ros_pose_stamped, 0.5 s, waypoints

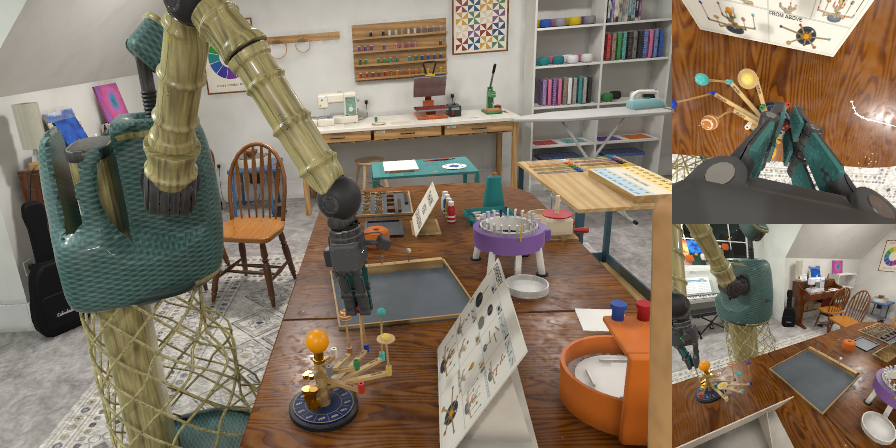R 417 -677 1041, 9 -4 -99, -52 -85 -1, 10. Base. Camera 132 -1646 1560, 24 92 -32, 96 -27 -8
pose: {position: {x: 0.4165, y: -0.6766, z: 1.0411}, orientation: {x: 0.961, y: -0.271, z: 0.050, w: 0.007}}
gripper: {position: 0.0102}
base: {forward: 0.0000, left: 0.0000, turn_left: 0.000}

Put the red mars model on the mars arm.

pose: {position: {x: 0.4083, y: -0.6909, z: 0.9763}, orientation: {x: 0.961, y: -0.271, z: 0.051, w: 0.011}}
gripper: {position: 0.0000}
base: {forward: 0.0000, left: 0.0002, turn_left: 0.000}
